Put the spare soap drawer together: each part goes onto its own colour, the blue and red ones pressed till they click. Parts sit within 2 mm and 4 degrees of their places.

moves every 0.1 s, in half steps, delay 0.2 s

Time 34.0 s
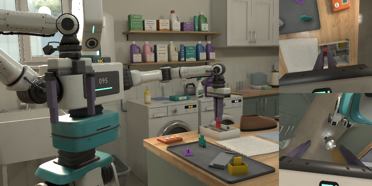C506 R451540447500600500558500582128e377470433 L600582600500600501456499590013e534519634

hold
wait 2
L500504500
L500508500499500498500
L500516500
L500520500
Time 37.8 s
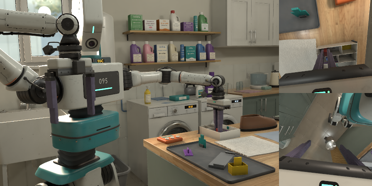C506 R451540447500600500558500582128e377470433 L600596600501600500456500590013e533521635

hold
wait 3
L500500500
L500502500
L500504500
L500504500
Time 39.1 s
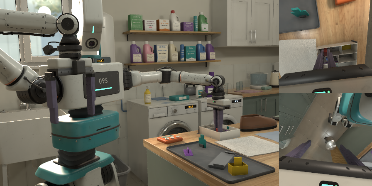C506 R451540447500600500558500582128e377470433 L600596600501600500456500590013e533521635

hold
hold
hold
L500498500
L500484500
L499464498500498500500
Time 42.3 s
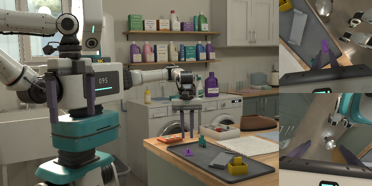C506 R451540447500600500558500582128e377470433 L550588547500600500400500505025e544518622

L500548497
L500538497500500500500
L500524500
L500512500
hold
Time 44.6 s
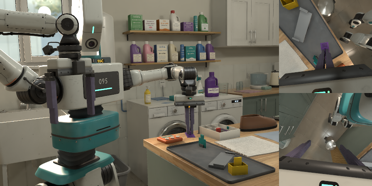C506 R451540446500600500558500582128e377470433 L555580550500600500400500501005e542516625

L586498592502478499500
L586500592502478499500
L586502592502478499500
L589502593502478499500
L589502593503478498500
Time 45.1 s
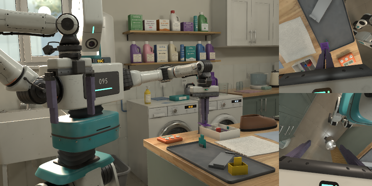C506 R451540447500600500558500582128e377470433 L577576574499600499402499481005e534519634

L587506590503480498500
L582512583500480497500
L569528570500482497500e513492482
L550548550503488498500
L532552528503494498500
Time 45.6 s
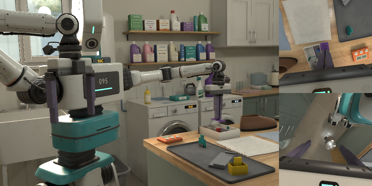C506 R451540447500600500558500582128e377470433 L601577599498600499408498462005e535519633

L514546512
L504528502500500497500
hold
hold
hold
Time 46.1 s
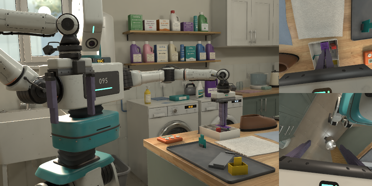C506 R451540447500600500558500582128e377470433 L608589606499600500410499456005e537519631

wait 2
L499504498
L499508498
L500514500
L500516500
L500516500
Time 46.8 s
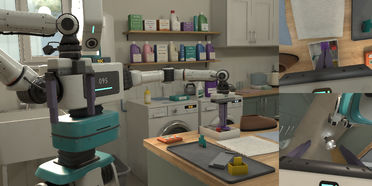C506 R451540447500600500558500582128e377470433 L608590606500600500410500456005e537520631

L500514500
L500512500
L500508500
hold
hold
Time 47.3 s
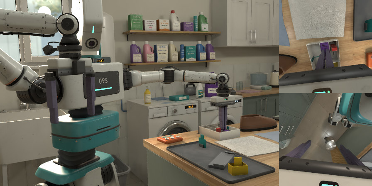C506 R451540447500600500558500582128e377470433 L608594606500600500410500456005e537520631

hold
hold
hold
L500504500500500500512
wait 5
L502492499
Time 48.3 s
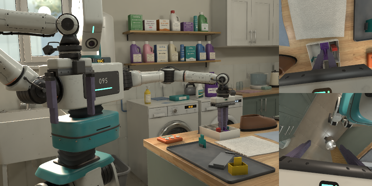C506 R451540447500600500558500582128e377470433 L608594606500600500410500456017e537520631

L502476499
L498450488500496500500
L493428475500492500500
L489428450500486500500
L485448420501476502500
L480470398501468502500
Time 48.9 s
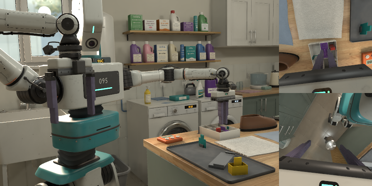C506 R451540447500600500558500582128e377470433 L607584604500600500411500454017e537519631

L479488387500466500500
L476498383500464500500e526488462
L475502382498464501500e531484449
L477502381498464501500
L478498382500464500500
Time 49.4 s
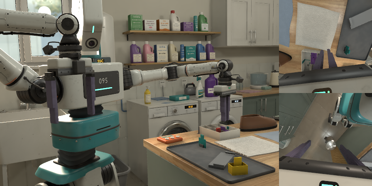C506 R451540447500600500558500582128e377469433 L602576576500600501428501431017e543516622

L478498382499464498500
L478502382497464500500
L477502381498464501500
L477500381498464501500
L478500382499464498500
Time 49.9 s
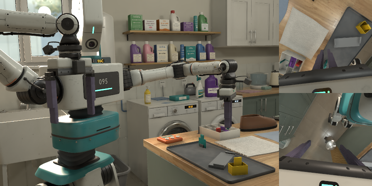C506 R451540447500600500558500582128e377470433 L595576544500600500455500411017e551513604

L476500383499464498500
L478500382500464500500
L478500382500464500500
L478506389499466498500
L481514403499470498500
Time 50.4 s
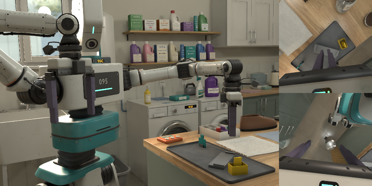C506 R451540447500600500558500582128e377470433 L589576511500600501488501401017e555512577

L485520427499478498500
L491522456499486498500
L497518480
hold
hold
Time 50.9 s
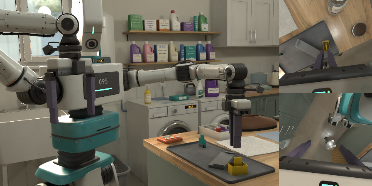C506 R451540446500600500558500582128e377470433 L584580488500600501513501401017e551514555

hold
hold
hold
L504506499498500501509
L508516501
L508528501
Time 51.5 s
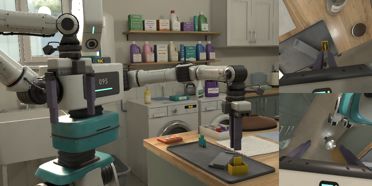C506 R451540447500600500558500582128e377470433 L584581487500600500513500401017e551514555

L508536501
L507538499
L504536502
L501528502
L501518502
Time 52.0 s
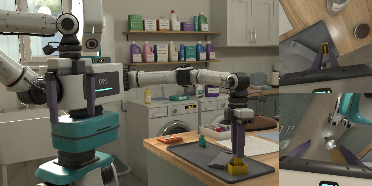C506 R451540447500600500558500582128e377470433 L586589487499600500513500401026e551518554

L500510500
hold
hold
hold
hold
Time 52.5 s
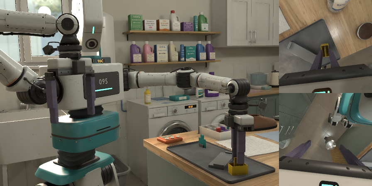C506 R451540447500600500558500582128e377470433 L586593487500600500513500401026e551521554

L500500500500500500474
hold
hold
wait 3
L500490500
L500472500e500480497
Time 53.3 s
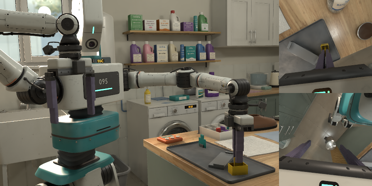C506 R451540447500600500558500582128e377470433 L586593487500600500513500401005e551521554

L501444502e498462501
L501414507500502500500e499456506
L500404526501506502500
L500414551501514502500
L501440581500522500500
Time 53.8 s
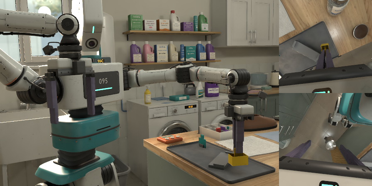C506 R451540447500600500558500582128e377470433 L586582488500600499513499401005e551514555

L501468604500528500500
L502488618501530502500
L502498624501532502500
L500502625501534502500
L502502624501534502500
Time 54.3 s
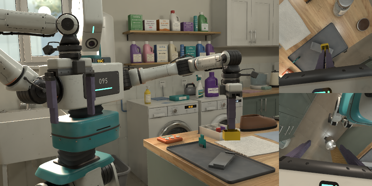C506 R451540447500600500558500582128e377470433 L587567511500600499492500400005e555508579

L502500624501532502500
L502500624501532502500
L502500624503532500500
L503500623503534500500
L503500623501534502500
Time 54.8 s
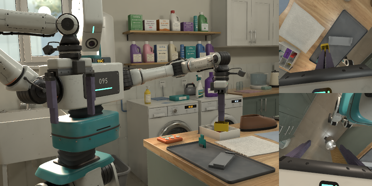C506 R451540447500600500558500582128e377470433 L587567545500600499461499408005e549511610

L502500624500532500500
L502500624502532499500
L503500623503534500500
L503500623501534502500
L503500623500532500500
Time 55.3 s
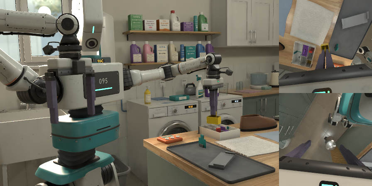C506 R451540447500600500558500582128e377470433 L588567580501600500434500425005e536517632

L502504621502532499500
L501514614503532500500
L501528594503526500500
L501548566502518499500
Re502500499 L503552539500510500500e482514512
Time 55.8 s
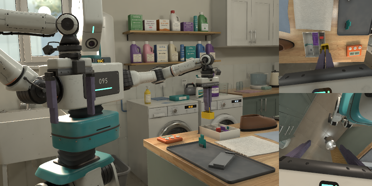C506 R451540447500600500558500582128e377470433 L589569613500600500414500448005e523521643

L502542516500504500500
L501524502
hold
L499502498
hold
